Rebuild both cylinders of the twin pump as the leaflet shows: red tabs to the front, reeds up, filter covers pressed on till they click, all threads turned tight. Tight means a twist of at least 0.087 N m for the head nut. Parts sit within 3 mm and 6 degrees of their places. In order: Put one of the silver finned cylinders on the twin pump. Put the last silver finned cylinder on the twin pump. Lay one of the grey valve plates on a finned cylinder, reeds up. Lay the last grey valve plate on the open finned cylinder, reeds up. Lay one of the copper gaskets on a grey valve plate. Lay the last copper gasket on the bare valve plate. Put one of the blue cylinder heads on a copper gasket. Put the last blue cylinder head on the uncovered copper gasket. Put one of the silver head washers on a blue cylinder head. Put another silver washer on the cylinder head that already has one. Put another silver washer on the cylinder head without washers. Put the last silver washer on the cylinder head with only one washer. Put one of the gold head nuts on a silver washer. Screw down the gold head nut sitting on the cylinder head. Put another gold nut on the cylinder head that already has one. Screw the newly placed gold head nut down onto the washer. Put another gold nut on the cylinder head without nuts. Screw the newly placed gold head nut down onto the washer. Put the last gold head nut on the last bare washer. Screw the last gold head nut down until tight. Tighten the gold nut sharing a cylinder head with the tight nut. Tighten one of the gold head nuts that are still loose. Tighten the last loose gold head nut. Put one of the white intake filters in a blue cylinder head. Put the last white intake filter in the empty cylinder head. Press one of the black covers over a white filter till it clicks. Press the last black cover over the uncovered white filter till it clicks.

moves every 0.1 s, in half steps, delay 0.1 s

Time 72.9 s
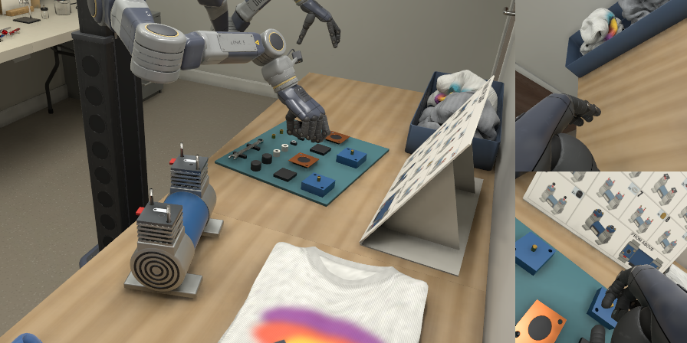C529 R538639532500600500583500444012t517528607i517566607m506544574r490540566l478539560e462576489 L555616674500600500401500515096t515512623i521394624m504394625r487393622l472396602e479619699

R523532539
R508518517
hold
R498500499
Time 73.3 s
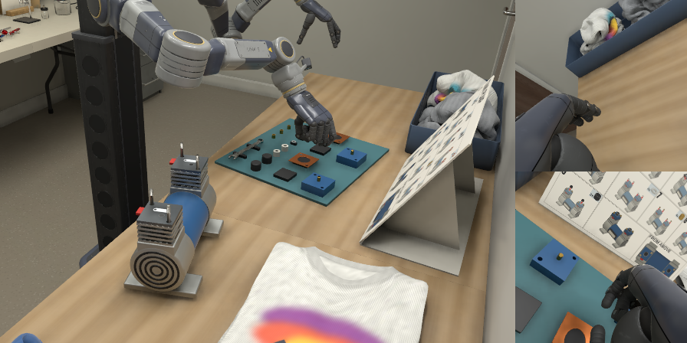C529 R541644537500600500582500443012t517528607i517566607m506544574r490540566l478539560e467579494 L555616674500600500401500515096t515512623i521394624m504394625r487393622l472396602e479619699

hold
R498502499
R498516499
R498534499
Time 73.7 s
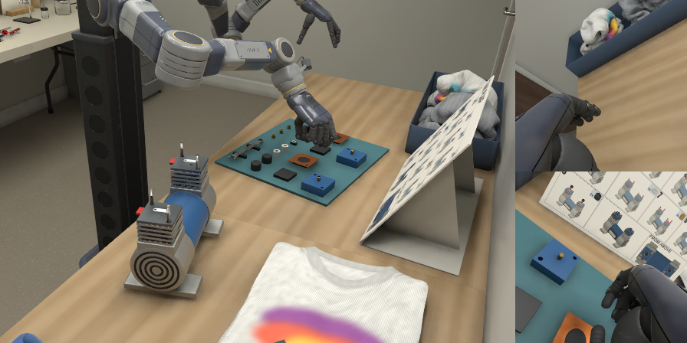C529 R541645537500600500582500443012t517528607i517566607m506544574r490540566l478539560e467580494 L555616674500600500401500515096t515512623i521394624m504394625r487393622l472396602e479619699

R498544499500502500500
R497544497e502518507
R497540497
R499532498
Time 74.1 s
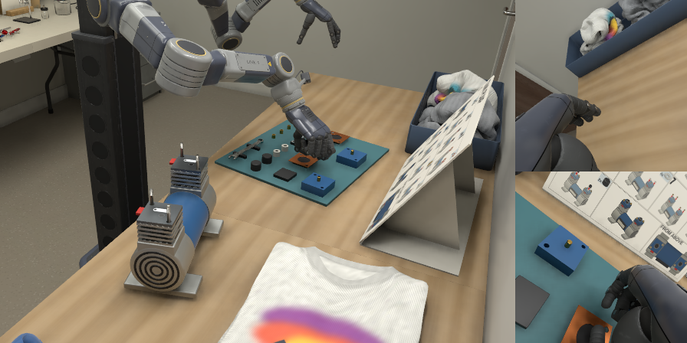C529 R541655537500600500582500442012t517528607i517566607m506544574r490540566l478539560e467585495 L555616674500600500401500515096t515512623i521394624m504394625r487393622l472396602e479619699

R498518499
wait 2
Rt501499501
Rt500503501i500496501
R498500499t500504501
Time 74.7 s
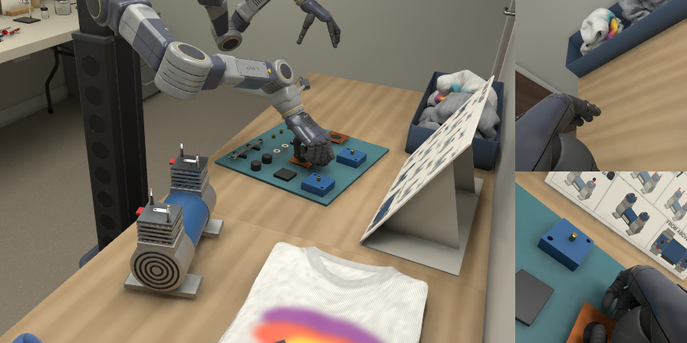C529 R541657537500600500582500442011t517529606i517566607m506544574r490540566l478539560e467586496 L555616674500600500401500515096t515512623i521394624m504394625r487393622l472396602e479619699

Ri501495500
R499498498t501503500i501494499
Ri501494499
Ri500495500
